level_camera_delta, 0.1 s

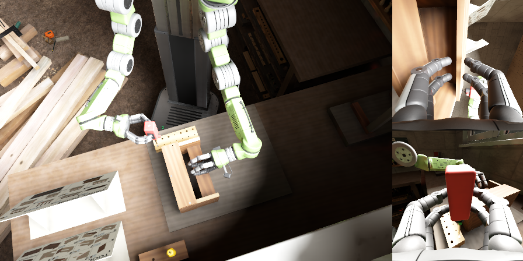R -211 1154 478, 98 16 -13, -13 0 -99, 35, tips 18 -22 144, 18 29 147, -18 29 147, -18 -22 144. L -36 1234 339, -93 24 -30, -23 -97 -7, 23, tips 19 19 147, 18 -20 146, -18 -19 146, -18 19 147. Base. Camera 2208, -2 92 38, 100 2 0

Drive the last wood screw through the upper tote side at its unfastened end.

R501511500500500500485t500537480i500445464m500445465r500547470 L500500500500500500499t500500500i500500500m500500500r500500500 B500500500
